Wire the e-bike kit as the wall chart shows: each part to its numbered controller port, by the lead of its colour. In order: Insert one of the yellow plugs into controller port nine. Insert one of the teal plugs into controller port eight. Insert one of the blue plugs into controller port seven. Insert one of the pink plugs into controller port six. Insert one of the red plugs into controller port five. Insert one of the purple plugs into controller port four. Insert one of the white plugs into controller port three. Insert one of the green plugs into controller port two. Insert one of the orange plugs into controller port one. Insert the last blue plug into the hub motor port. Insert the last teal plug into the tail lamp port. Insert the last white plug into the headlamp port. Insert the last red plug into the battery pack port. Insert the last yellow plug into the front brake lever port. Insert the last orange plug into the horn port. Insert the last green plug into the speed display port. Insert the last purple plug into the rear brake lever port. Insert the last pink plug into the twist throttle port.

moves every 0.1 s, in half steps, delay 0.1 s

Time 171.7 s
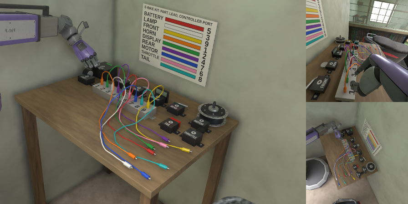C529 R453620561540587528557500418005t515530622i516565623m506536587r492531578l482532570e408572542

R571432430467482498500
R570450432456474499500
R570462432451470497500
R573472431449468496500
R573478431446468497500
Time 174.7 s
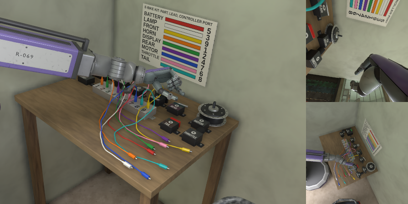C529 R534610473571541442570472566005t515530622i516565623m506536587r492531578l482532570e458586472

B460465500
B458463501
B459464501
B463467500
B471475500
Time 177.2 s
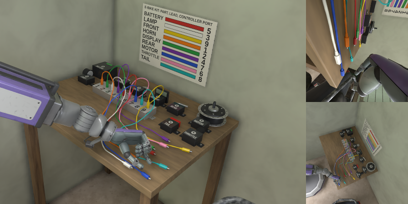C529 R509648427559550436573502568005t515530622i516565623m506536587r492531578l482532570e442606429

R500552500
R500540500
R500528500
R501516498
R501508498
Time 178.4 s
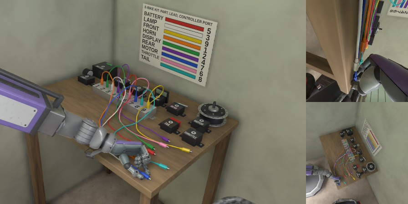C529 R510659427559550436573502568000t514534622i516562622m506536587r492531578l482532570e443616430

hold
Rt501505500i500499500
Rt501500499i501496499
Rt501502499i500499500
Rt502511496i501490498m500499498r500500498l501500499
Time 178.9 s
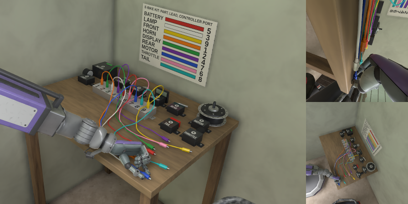C529 R510659427558550436573502568000t514536622i516562622m506536587r492531578l482532570e443616430

Rt503520492i503482495m500498496r500499496l501499496
Rt504524489i504476492m500498496l502499496
Rm500498496r500499496l502499496
Rt504523489i504476491m501498496r500499496l502500496
Rm501498496r500499496l501499496
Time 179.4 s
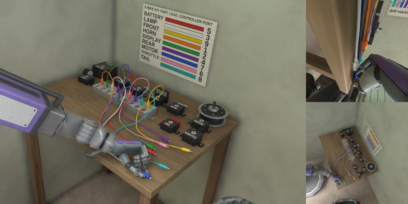C529 R510658427559550436573501568000t515539621i518561622m506535583r492530574l483531565e443615429

Rm500498496r500499496l501499496
Rt504521491i504479493m500499496r500499496l500499496
Rt504523489i504477492m500499496r500499496
R500492500t504528485i505471488m500499496r500499496l500500498
R499478502t504529485i504469487m500499496r500499496l500501498
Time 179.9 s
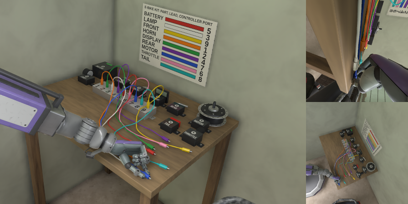C529 R510658427559550436573501568000t515539622i518561622m506534579r492529568l483530559e443615429

R504454506504500501500i503469486m500499496r500500496
R513426513510504503500t505522490i502476492m501499496l500501499
R525408527523510507500t505514495i502486496m501499496r500500497
R537400541539518510500t505516494i500484495m500499496r499501498
R547402555548522513500t506516494i498488496m500499496
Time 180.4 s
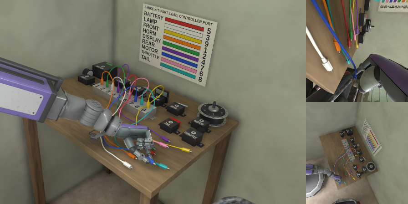C529 R513643432553559439576497564000t513538622i520559622m507533574r492528564l483531556e445603431

R555412564552524515500t506517493m500500497
R563424573553524513500
R568434576553524513500
R571444580553524513500t503518492i502483495
R570454581553524513500t503521490i503479493
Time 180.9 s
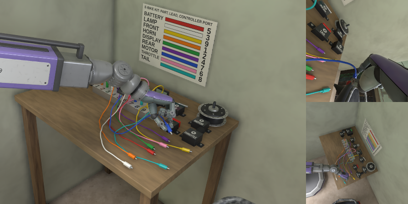C529 R529623452531589467591483539000t516539622i517561622m507532570r492529564l483531556e467577443

R572464584555524513500t503524489i503476492
R573474586555522513500t503526487i503473490
R576484585553522513500t504529484i502471487
R576494585553524513500t507531483i501471487
R574508585554524515500t509531482
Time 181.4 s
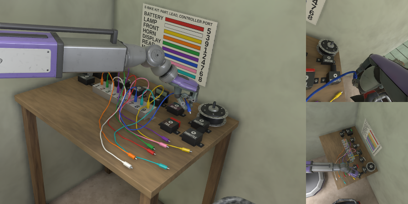C529 R545618474517598501598483514000t512539622i518559622m507532570r492529564l483531556e486570453

R572524584555524513500t510531483
R567544578555524513500
R561564570555524513500
R550576554544522512500
R533582536531516508500
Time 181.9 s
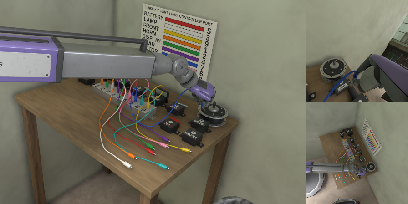C529 R562627496509590542599496488000t514539622i517560622m507532570r492529564l483531556e506579462

R517574520518508504500
R504560508
R500540500
R498520499t508524488i503478492
Rt507516493i501487496m500500499r500500498l501500500
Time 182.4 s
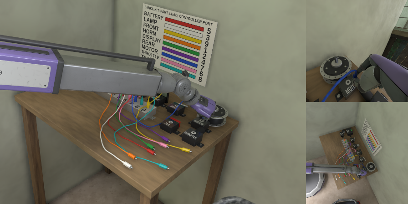C529 R566642500509585552598500482000t514539622i517560622m507532570r492529564l483531556e512595465

Ri502488497
Rt502516494
Rt500515494i502486496r500500499
hold
R499502508494500500500
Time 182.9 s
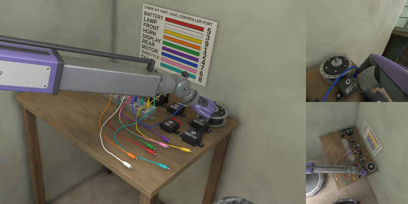C529 R566642500509585551598500482000t519539622i516561622m507532569r492529563l483531556e512595465

R501506523487500500500
R501508530489500501500t499514494
R500508525
R500510513498500499500
R499508504
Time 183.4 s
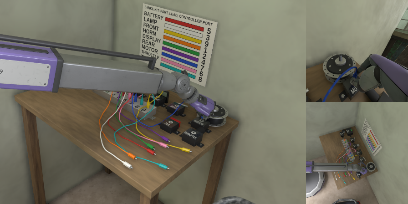C529 R566645506509588546598500482000t517539622i516561622m507532569r492529564l483531556e513596472

R498506499
R499506497
R501506498
R501508498t500515494i502485496l501500501
R499508497t500518492i503482494
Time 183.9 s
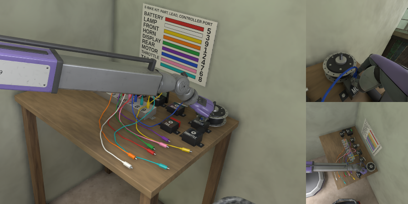C529 R566647506509588546598499482000t517539622i516561622m507532569r492529564l483531556e513598472

R499510497t501521491i504478493
Rt501523488i504475491m500500501
Rt501526487i504473490
Rt502529484i503470487
Ri503470487
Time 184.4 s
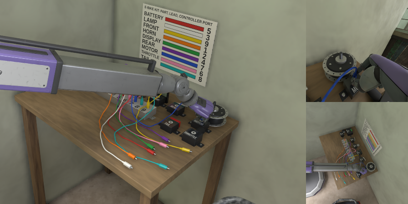C529 R566647506509588546598499482000t516539622i518560622m507532570r492529564l483531556e513599472

Ri505471488
Rt503528485
R500508500497500501500
R499512502492500504500
R501514504490500505500
R499516502
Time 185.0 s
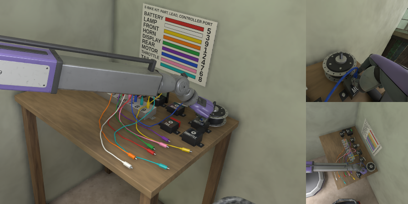C529 R566647506509589544598499482000t516539622i516561622m507532570r492529564l483531556e513598473

R500516500
R498518499
R500514500
R498514499
R500516500
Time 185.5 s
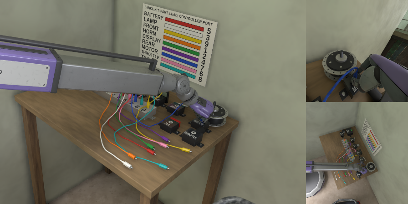C529 R566649506508590542598500482000t516539622i516561622m507532570r492529564l483531556e514599475

hold
hold
R503500499t501517492i503481494
R504498499t500503499i500497499r500500499l500500501
Rt500499500i500501500r500501500l500501500
Rr499500500l501500500
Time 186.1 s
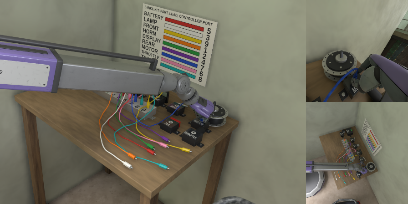C529 R567648506507591542598500482000t515537622i516561622m507532570r492529564l483532556e514598475

Ri500501500r500499500l501500500
R501500498t501501499i500502500r500499500
Rt500498499i499504501
Rt500492499i499506501m500502505r500500503l500499505
Rt499492500i499504501m500502507r499502507l499500509
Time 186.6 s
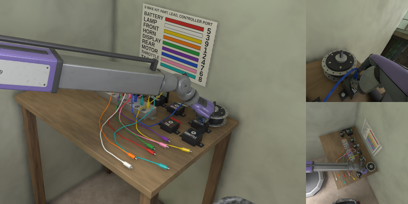C529 R567649506507591542598501482000t516534622i515565622m507532570r492528564l483531556e514599475

Rt500494500i500501500m500500509r499502507l500499508
Rt500499500m499502509r499501505l500501508
Rm499502505r500501503l500501505
Rm499503505r500501503l500502504
Rr500501503l500501502
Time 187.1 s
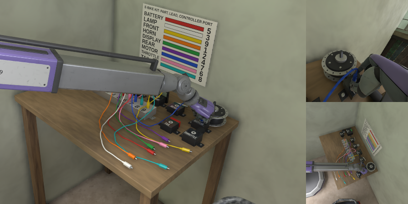C529 R567649506507591542598500482008t515528622i515567623m506536583r492531575l482532567e514599475

R499496497t500501500i500501500m500501504r500501503l500501504
R497492489t500500501
R495484475t501507498i501494499m500499500r500500499l500500501
R494466467t500501500i500502500m500500501r499500500l500500501
R493442464498500499500i500499500
R488412471490494497500i499501500m500500501
